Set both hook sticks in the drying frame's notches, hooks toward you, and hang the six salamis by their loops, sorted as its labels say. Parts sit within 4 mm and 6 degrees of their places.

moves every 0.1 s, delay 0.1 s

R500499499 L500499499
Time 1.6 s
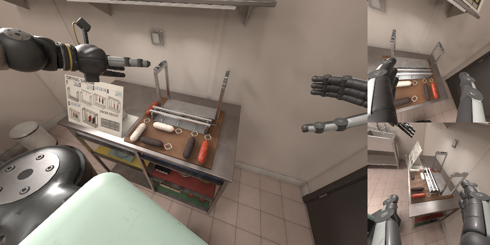C546 R584558322429542557551474582126t500425645i523574647m500574647r477574647e639565216 L459551361565542564576466445126t500576645i523426647m500426647r477426647e369544257

Rt500503500i500496500m500496500r500496500 Lt500496500i500504500m500504500r500504500
R500498498t500507500i500493500m500493500r500493500 L499498498t500492500i500508500m500508500r500508500
R499498498t500510500i500490500m500490500r500490500 L499498498t500490500i500510500m500510500r500510500
Rt500511500i500490500m500490500r500490500 Lt500489500i500511500m500511500r500511500
Rt500509500i500489500m500489500r500489500 Lt500491500i500511500m500511500r500511500
Rt500508500i500489500m500489500r500489500 Lt500492500i500511500m500511500r500511500
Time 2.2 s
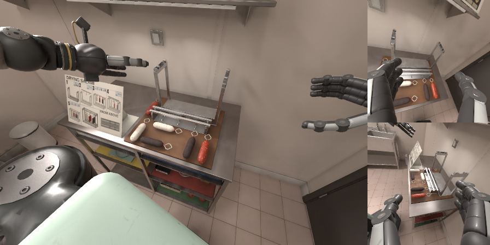C546 R584557321429542557551474582109t500435646i523562647m500562647r477562647e639565217 L459550361565542564576466445109t500565645i523438647m500438647r477438647e369544257

Rt500506499i500489499m500489499r500489499 Lt500494500i500511500m500511500r500511500
Rt500506499i500489499m500489499r500489499 Lt500494500i500511500m500511500r500511500
Rt500506500i500489500m500489500r500489500 Lt500494500i500511500m500511500r500511500
R500499497t500508499i500489500m500489500r500489500 L500498497t500492499i500511500m500511500r500511500
Rt500509499i500488500m500488500r500488500 Lt500491499i500512500m500512500r500512500
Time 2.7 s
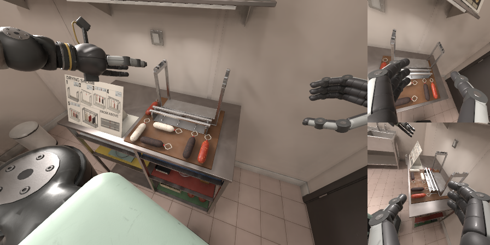C546 R584557321429542557551474582084t500444645i523546646m500546646r477546646e639565216 L459550361565542564576466445084t500556646i523454647m500454647r477454647e369544257

R500499498t500510500i500488500m500488500r500488500 Lt500490500i500512500m500512500r500512500
Rt500510500i500490500m500490500r500490500 Lt500490500i500510500m500510500r500510500
Rt500510500i500495500m500495500r500495500 Lt500490500i500505500m500505500r500505500
Rt500510500i500496500m500496500r500496500 Lt500490500i500503500m500503500r500503500
R499497499t500510500i500498500m500498500r500498500 L499497499t500490500
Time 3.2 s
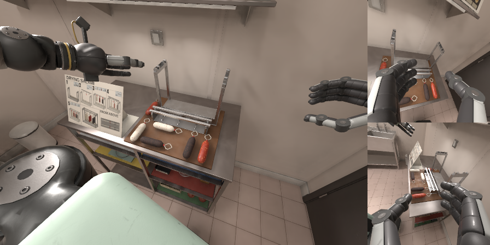C546 R584557321429542557551474582058t500457645i523533646m500533646r477533646e639565216 L459550361565542564576466445058t500543645i523467647m500467647r477467647e369544257

R500491499t500502500e500492501 L499491498t500500499e500492501
R500483498t500509499i500494499m500494499r500494499e500483500 L500483498t500494499i500505499m500505499r500505499e500483501
R499477498t500502500i500499500m500499500r500499500e500478500 L500477499t500498500i500501500m500501500r500501500e500477502
R499473498t500505500i500501500m500501500r500501500e500477502 L500474498t500495500e500477502
R500476499e500479502 L500476499t500498500i500500499m500500499r500500499e500479502
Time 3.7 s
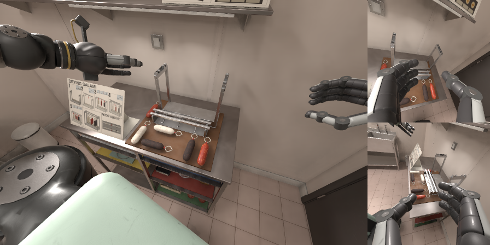C546 R584556321429542557551474582046t500465645i523528646m500528646r477528646e640565216 L459550361565542564576466445048t500537645i523470646m500470646r477470646e369543257

R500483499e500484501 L499482499t500491498i500504499m500504499r500504499e500483502
R500484499e500484500 L500483499t500498500i500499500m500499500r500499500e499483501
R500481498e500481500 L500481499e500481501
R500485498e500483499 L499485498e500483500
R499492498e500490499 L499492498e500489499
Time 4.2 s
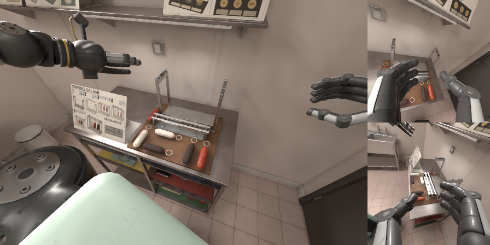C546 R584555321429542557551474582046t500467645i523531646m500531646r477531646e640565217 L459549361565542564576466445045t500532645i523470646m500470646r477470646e369544257

hold
hold
hold
hold
hold
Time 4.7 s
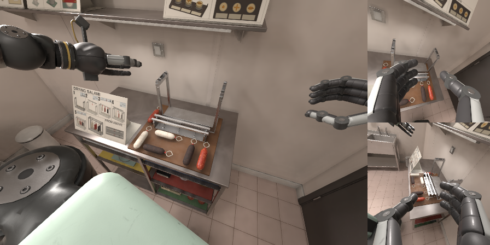C546 R584557321429542557551474582046t500467645i523531646m500531646r477531646e640565216 L459550361565542564576466445046t500533645i523469647m500469647r477469647e369543257

B502507505
B506519514
B511532524
B514544533
B516552538
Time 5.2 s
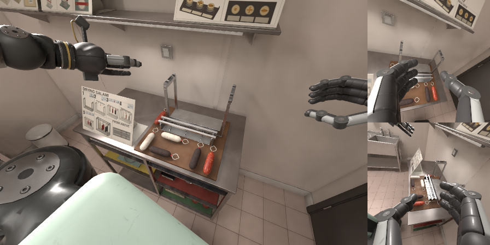C546 R583556322429541557551474582046t500467645i523531646m500531646r477531646e639565215 L458549362564542564576466445046t500533645i523469647m500469647r477469647e369543259

R495499503 B517556541
B516554540
B514549537
B512540531
B509529523
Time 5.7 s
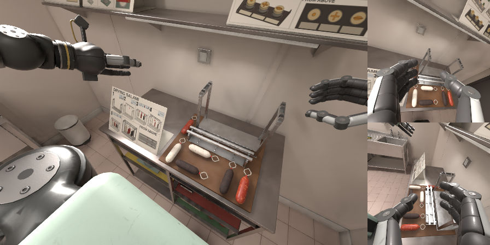C547 R584556321429542556550475582046t500467645i523531646m500531646r477531646e642565211 L459550360565542564576465445046t500533645i523469647m500469647r477469647e372543255

B505515511
hold
hold
hold
hold
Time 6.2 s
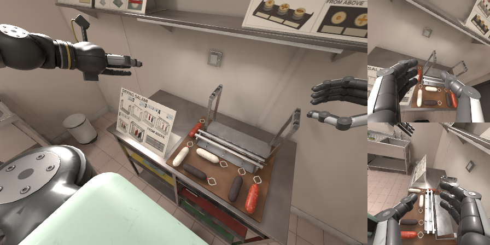C546 R584556321429542557551474582046t500467645i523531646m500531646r477531646e639565216 L459549361565542564576466445046t500533645i523469647m500469647r477469647e368543257

hold
hold
hold
hold
hold
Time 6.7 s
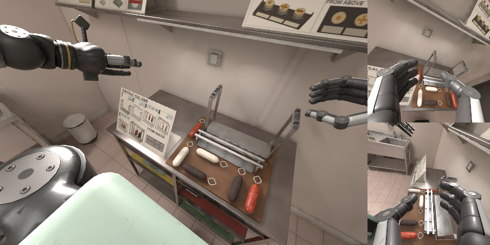C546 R584556321429542557551474582046t500467645i523531646m500531646r477531646e640565216 L459550361565542564576465445046t500533645i523469647m500469647r477469647e369543256

hold
hold
L500501501499500499500
L502502502497499496500
L504502503494498494500e497505511
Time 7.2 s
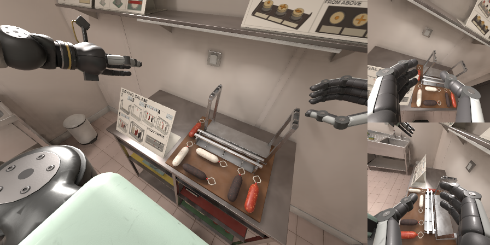C546 R584556321429542557551474582046t500467645i523531646m500531646r477531646e640565216 L459550362565542563576464446046t500533645i523469647m500469647r477469647e369543257

L506503503492498492500e498508516
L508505505490498490500e498508518
L511506506487497489500e498507523
L513508508485497488500e499509528
L516509509482496486500e500511532
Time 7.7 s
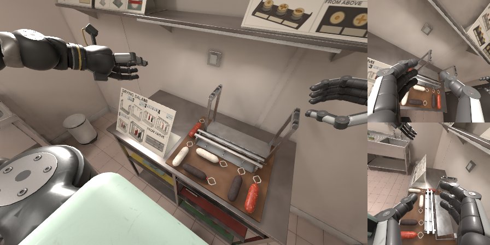C546 R584556321429542557551474582046t500467645i523531646m500531646r477531646e640565216 L464553365570541558570441458046t500533645i523469647m500469647r477469647e368547266

L519511509480496485500e502510533
L522512509478495485500e503509535
L526514508476495486500e506510540
L529514508474495487500e508507543
L533515507472494488500e511505546
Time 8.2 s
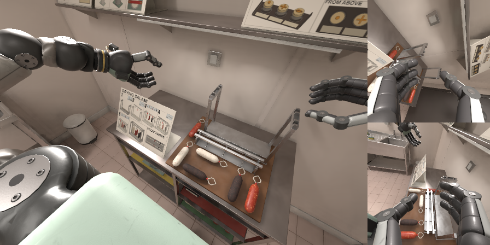C546 R584556321429542557551474582046t500467645i523531646m500531646r477531646e640565216 L476560370577543547551414495046t500533645i523469647m500469647r477469647e369553284

L535517506471493489500e514505546
L538518504470493491500e518501547
L539519501469492493500e522499547
L541520499468491495500e526496547
L541520498469490498500
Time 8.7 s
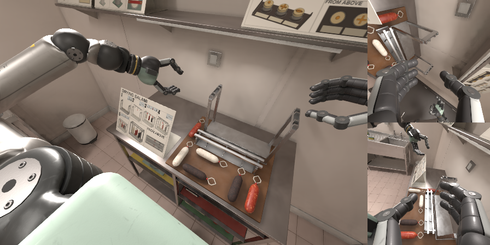C546 R584556321429542557551474582046t500467645i523531646m500531646r477531646e640565216 L496570373580552530532420551046t500533645i523469647m500469647r477469647e377554308

L539520497470488500500
L537521495471487503500e535486539
L535521495473485505500e537481537
L532518495476483507500e540479534
L528520494478482508500e542479530
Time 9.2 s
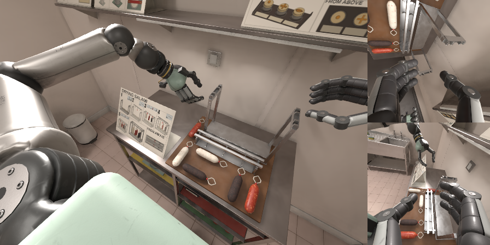C546 R584556321429542557551474582046t500467645i523531646m500531646r477531646e639565216 L516582371572567516516461591046t500533645i523469647m500469647r477469647e394547330

L525519496481481509500e541475525
L520517498484479510500e542473521
L516515500486477511500e542471517
L513513502489477510500e542472513
L509510504493477509500e541474509
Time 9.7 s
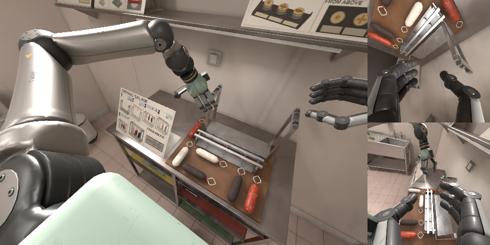C546 R584556321429542557551474582046t500467645i523531646m500531646r477531646e639565215 L527593371552584515483493598046t500533645i523469647m500469647r477469647e416534343

L506508506495477509500e539473505
L503505508497477508500e538473502
L501502509500478507500e535475499
L499499510502479506500e532477497
L497497510503480505500e529480496
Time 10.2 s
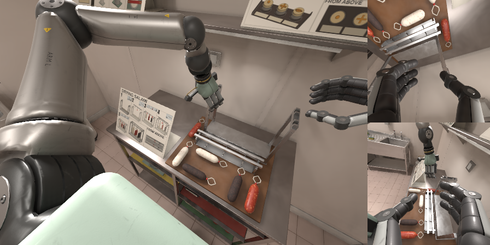C546 R583556321429542557551474582046t500467645i523531646m500531646r477531646e639564215 L529597376530592527444494583046t500533645i523469647m500469647r477469647e435519345

L497495510504482503500e526482495
L497495509504485502500e523485495
L497494508504487502500e521487495
L497494508504489502500e518489495
L497495506504491501500e515492496
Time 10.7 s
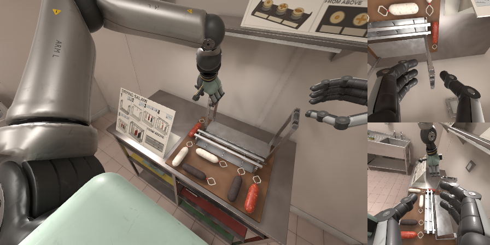C546 R583556321429542557551474582046t500467645i523531646m500531646r477531646e639565215 L528595382514591540423485562046t500533645i523469647m500469647r477469647e447510342

L497496504503493500500e511494497
L498496502502496500500
L498498501
hold
hold
hold
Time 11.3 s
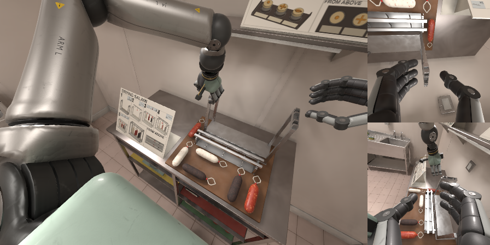C546 R583556321429542557551474582046t500467645i523531646m500531646r477531646e639565215 L527593384510589544418482554046t500533645i523469647m500469647r477469647e451507341

hold
hold
L498499499
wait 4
R498500500501499499500
R497500500502498498500
R496501501503498496500
R495502502504497495500
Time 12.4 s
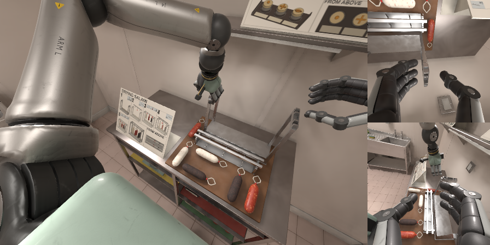C546 R583557321429542556549473583046t500467645i523531646m500531646r477531646e639565216 L527594384510589544418482554046t500533645i523469647m500469647r477469647e451507341

R493503502506495493500
R493503502507494492500
R492503503508493491500
R491505504509492489500
R491506505510491488500
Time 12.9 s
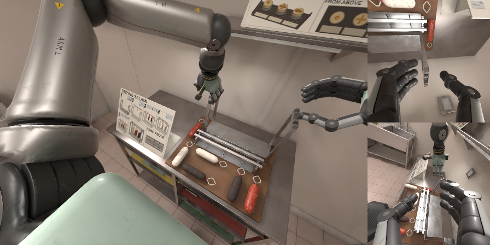C546 R580559323429545554536457583046t500467645i523531646m500531646r477531646e639563219 L527594384510589544418482554046t500533645i523469647m500469647r477469647e451507341

R490507505511490487500e499492509
R489507505512489486500e499490509
R489507505513488484500e497491510
R489508505514486483500e497490512
R488510505515485482500e499490513
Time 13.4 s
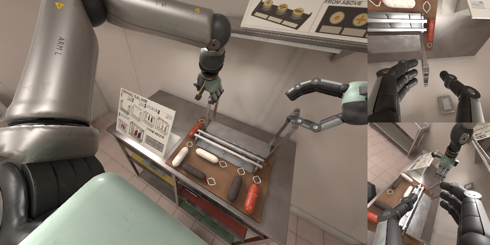C546 R575563326431552551506434575046t500467645i523531646m500531646r477531646e638559223 L527594384510589544418482554046t500533645i523469647m500469647r477469647e451507341

R488510506516484482500e497489511
R489511505516483481500
R490511505516482480500
R490513505516481479500
R490513505517479478500e495484513
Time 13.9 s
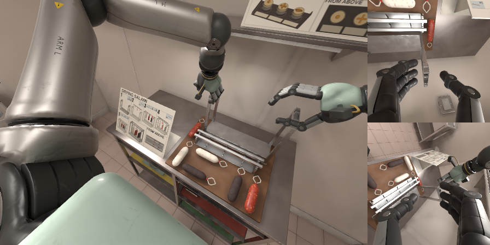C546 R570569329436561547460421547046t500467645i523531646m500531646r477531646e637553229 L527593384510589544418482554046t500533645i523469647m500469647r477469647e451507340

R492514504516478478500e494483513
R493514503516477477500e494483513
R494515503516475476500e494483513
R496514504517474476500e494483511
R498514503515474477500e493485512
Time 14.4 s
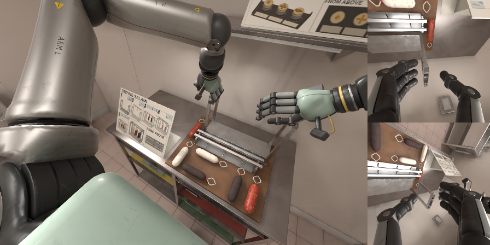C546 R566578332445573541419441497046t500467645i523531646m500531646r477531646e634545236 L527593384510589544418482554046t500533645i523469647m500469647r477469647e451507340

R501514502514473476500e492483512 L499499499
R503514502514473476500e492482510
R504514502513472476500e491481510
R506513501511472476500e490481510
R508512501510471476500e490481509
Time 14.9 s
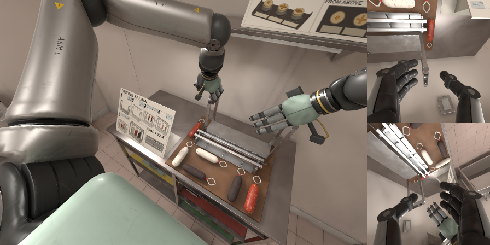C546 R567587334460583538419487443046t500467645i523531646m500531646r477531646e630535241 L527594384510589544418482554046t500533645i523469647m500469647r477469647e451507340

R510511501509471476500e490482509
R512510501508472477500e490483508
R514509500507471477500e489482507
R516508499505472477500e489483506
R517506499504473478500e489483506
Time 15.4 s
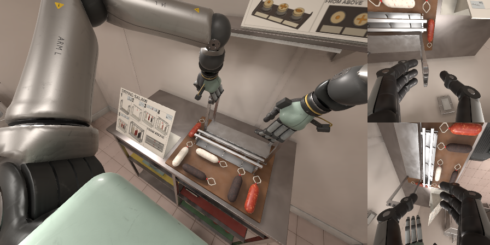C547 R574593335478591535465526410046t500467645i523531646m500531646r477531646e625525244 L527594384510589544418482554046t500533645i523469647m500469647r477469647e451507340

R517504499503474479500e490484505
R518503499501475480500e489485505
R520503498500476480500e489486505
R520501498500477481500e490486503
R520499498499478482500e490486503
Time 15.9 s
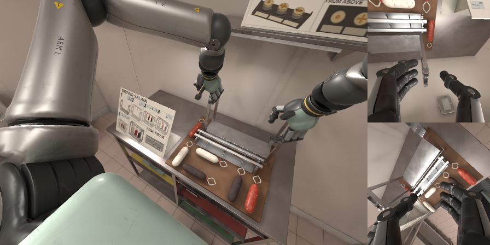C547 R585596335498594533523533408046t500467645i523531646m500531646r477531646e620516246 L527593384510589544418482554046t500533645i523469647m500469647r477469647e451507340

R519498498498480483500e490488504
R518498498497481484500e490489503
R517497498497483485500e491490502
R516496497497485487500e492491502
R516496497497486488500e493491501
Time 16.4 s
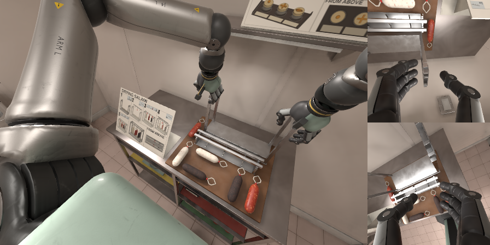C547 R596596335515593533564516425046t500467645i523531646m500531646r477531646e615509246 L527593384510589544418482554046t500533645i523469647m500469647r477469647e451507340

R514496497497488489500
R512496497497489490500
R511496497497491492500
R509496498498493494500
R507497498498494495500
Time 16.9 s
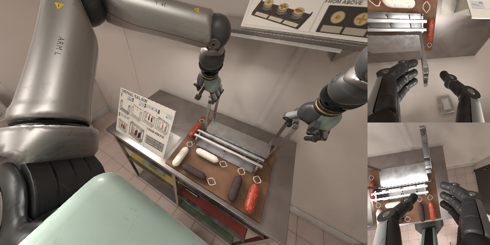C547 R604594334526591532581498441046t500467645i523531646m500531646r477531646e612505245 L527593384510589544418482554046t500533645i523469647m500469647r477469647e451507340

R505498498499496496500
R502499498499498498500
R500499498
hold
hold
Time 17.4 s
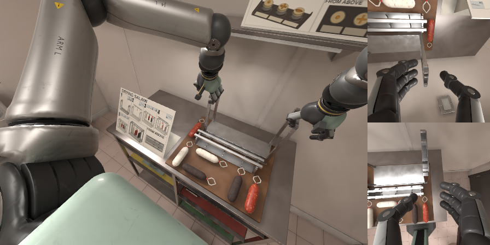C547 R606593334529591531584492447046t500467645i523531646m500531646r477531646e611504245 L527593384510589544418482554046t500533645i523469647m500469647r477469647e451507340

R503500504 L503500504
R508502511501500499500 L508502511
R513504519 L513504518
R515504524 L516504523500499500500
R514503521 L514504520
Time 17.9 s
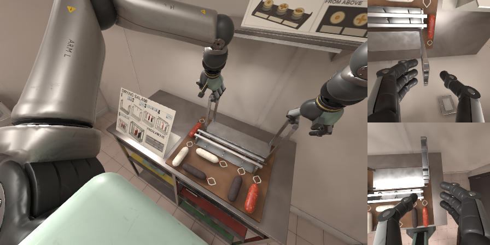C546 R609594339530590532584491447046t500467645i523531646m500531646r477531646e610506249 L530594389510589544418483554046t500533645i523469647m500469647r477469647e455509342

R509502514 L510502513
R504500505 L505499505
hold
R499498498
hold
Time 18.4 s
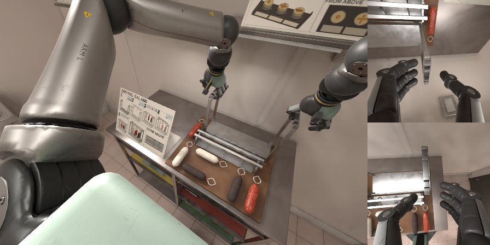C547 R614596346530590532584491447046t500467645i523531646m500531646r477531646e609509253 L535596396509589544417483554046t500533645i523469647m500469647r477469647e461511342

hold
hold
R500500499 L500500500
R499500499 L500500499
L500499498
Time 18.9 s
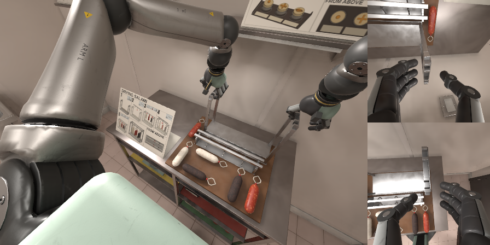C547 R614596346530590532584491447046t500467645i523531646m500531646r477531646e609509253 L535596396509589544417483554046t500533645i523469647m500469647r477469647e461511342

hold
hold
R500499499 L500499499
R501501500 L501501500
R502504502 L502504503e507502500
R505508506e497505508 L503508507e509507503
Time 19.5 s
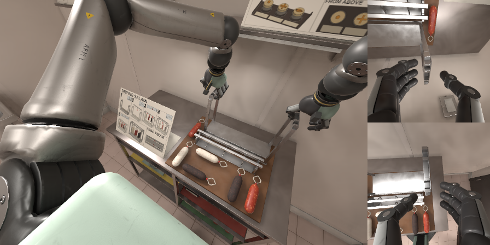C547 R614597347530590532584491447046t500467645i523531646m500531646r477531646e609509253 L536597396510589544417483554046t500533645i523469647m500469647r477469647e462511343

R507513510 L506512510e510517508
R509517513500499500500 L507517513e513521509
R510520515500499501500 L508520516
R509519514 L508519515500500500500
R507518511 L507518510
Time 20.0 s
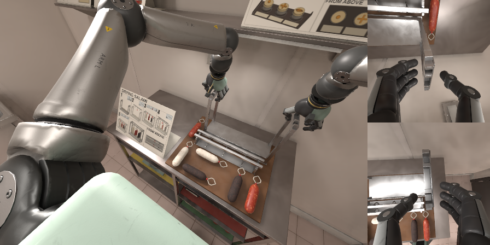C547 R618604353529590532585492447046t500467645i523531646m500531646r477531646e607514259 L539604403509590543417483554046t500533645i523469647m500469647r477469647e467518345

R506517507 L504517507
R504517505 L503517505
R503516505e502520509 L503515504
R503515504e503521508 L503515503
R503512503 L503512503
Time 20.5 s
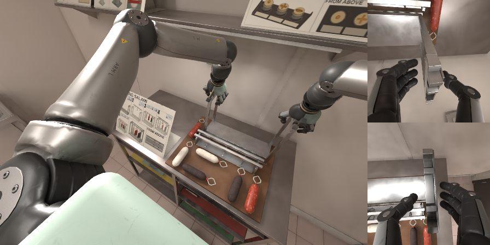C547 R621615358528590532585492447046t500467645i523531646m500531646r477531646e607523264 L542615408509590543417483553046t500533645i523469647m500469647r477469647e472525347

R501508502 L502508501
R500503500 L500503500
hold
R499499498 L499499498
hold
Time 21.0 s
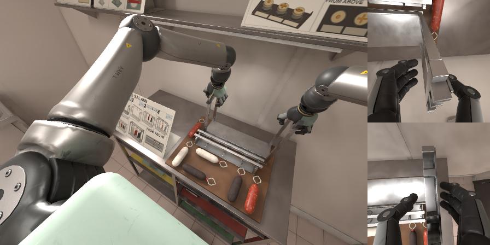C547 R622619359529590532585492447046t500467645i523531646m500531646r477531646e607526266 L543619409509590543417483554046t500533645i523469647m500469647r477469647e473528348

hold
hold
hold
R499499497 L499498498
hold
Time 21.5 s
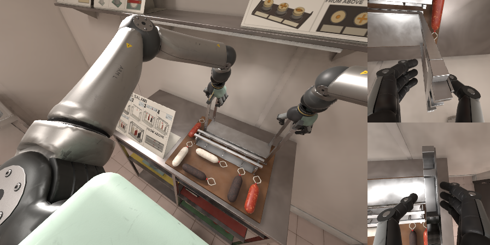C547 R622619359529590532585492447046t500467645i523531646m500531646r477531646e607526266 L543619409509590543417483554046t500533645i523469647m500469647r477469647e473528348

L499498498
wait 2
Rt500502500i500499500m500499500r500499500 Lt500499500i500502500m500502500r500502500
Rt500505500i500495500m500495500r500495500 Lt500495500i500505500m500505500r500505500
hold
Rt500505500 Lt500495500i500505500m500505500r500505500
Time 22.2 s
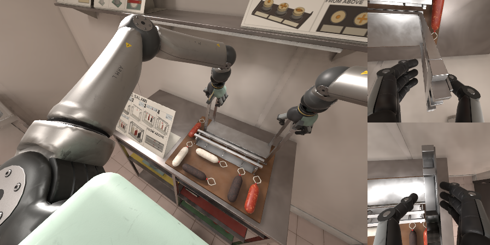C547 R622619359529590532585492447044t500469645i523530646m500530646r477530646e608526265 L543619409509590543417483554044t500532645i523471647m500471647r477471647e473528348

Rt500505500i500496500m500496500r500496500 Lt500495500i500505500m500505500r500505500
Rt500505500i500496500m500496500r500496500 Lt500495500i500505500m500505500r500505500
Rt500505500i500496500m500496500r500496500 Lt500495500i500505500m500505500r500505500
Rt500505500i500496500m500496500r500496500 Lt500495500i500505500m500505500r500505500
Rt500505500i500496500m500496500r500496500 Lt500495500i500505500m500505500r500505500
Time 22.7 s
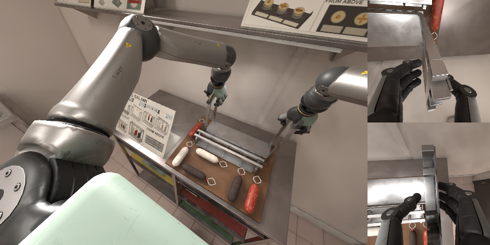C547 R622619359529590532585492447030t500475645i523524646m500524646r477524646e608526266 L543619409509590543417483554029t500525645i523478647m500478647r477478647e473528348

Rt500505500i500496500m500496500r500496500 Lt500495500i500505500m500505500r500505500
Rt500505500i500496500m500496500r500496500 Lt500495500i500505500m500505500r500505500
Rt500505500i500496500m500496500r500496500 Lt500495500i500505500m500505500r500505500
Rt500505500i500496500m500496500r500496500 Lt500495500i500505500m500505500r500505500
Rt500505500i500496500m500496500r500496500 Lt500495500i500505500m500505500r500505500
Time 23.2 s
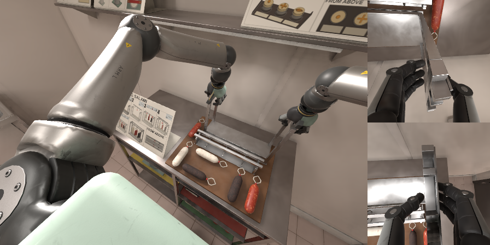C547 R622619359529590532585492447018t500482645i523518646m500518646r477518646e608526266 L543619409509590543417483554016t500518645i523485647m500485647r477485647e473528348

Rt500505500i500496500m500496500r500496500 Lt500495500i500505500m500505500r500505500
Rt500505500i500496500m500496500r500496500 Lt500495500i500505500m500505500r500505500
Rt500505500i500496500m500496500r500496500 Lt500501500i500505500m500505500r500505500
Rt500505500i500501500m500496500r500496500 L500499498t500501500i500505500m500505500r500505500
Rt500505500i500501500m500496500r500496500 Lt500497499i500501499m500501499r500501499
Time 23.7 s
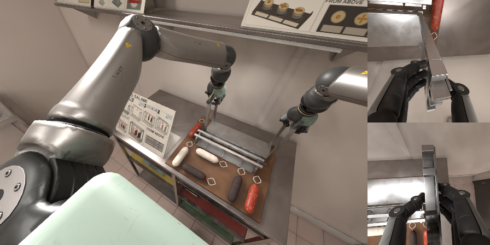C547 R622619359529590532585492447008t500488645i523514647m500513646r477513646e608526265 L543619409509590543417483553005t500514645i523491647m500491647r477491647e473528348

Rt500505500m500496500r500496500 Lt500489496i500503498m500503498r500503498
Rm500496500r500496500 Lt500481491i500507496m500507496r500507496
Rt500502500m500495500r500495500 Lt500477488i500510495m500510495r500510495
R500498498m500495500 L501498497i500508496r500508496
R500496498t500506497i500496499m500497499r500499499 L502495496i500505498r500505498
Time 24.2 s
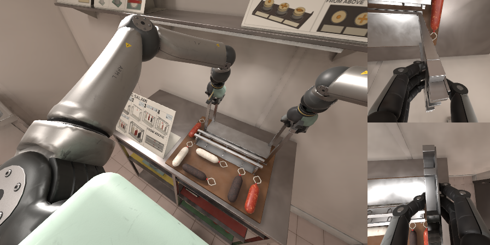C547 R622619359529590532585492447000t500493645i523515647m500509647r477508646e608526265 L542619409509590543417483553000t500509643i523497644m500495645r477497644e473528348

R501492497t500503498i500497499m500499498r500501499 L503491495
R501486497t500505499i500496499m500498499r500501500 L503485496m500511495
R500480497t500504499i500495499 L503477496t500483491r500505498
R499472497t500512494i500489496m500493497r500496498 L503467496i500501500r500507496
R498464496t500523487i500483494m500485493r500491496 L503458495
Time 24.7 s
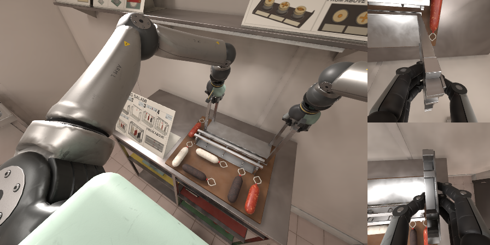C547 R622616358528591531584492447002t500491646i523519648m500511648r477506646e607524263 L541617408508590542418483554000t500506642i523504641m500494645r477496646e472526346

R496456495t500528483i500480492m500480490r500488494 L502452494e503480492
R494446493m500480491r500489495 L500444491t500483490i500501500m500512495r500515493e503479491
R492448491 L498446491e502483492
R489457488501501500500t500524485i500481493 L497454491502500497500e500486494
R484468480501502500500 L495466487501502498500e495488495
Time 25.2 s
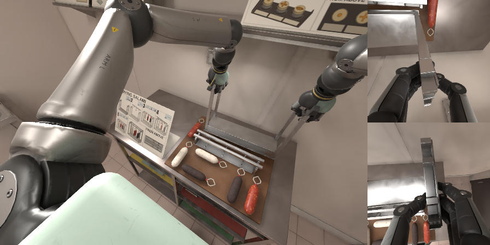C547 R621599356528590532584492447000t500496644i523519648m500510647r477501644e605515259 L540599407508590542418482554000t500507643i523503642m500494646r477486649e469517342

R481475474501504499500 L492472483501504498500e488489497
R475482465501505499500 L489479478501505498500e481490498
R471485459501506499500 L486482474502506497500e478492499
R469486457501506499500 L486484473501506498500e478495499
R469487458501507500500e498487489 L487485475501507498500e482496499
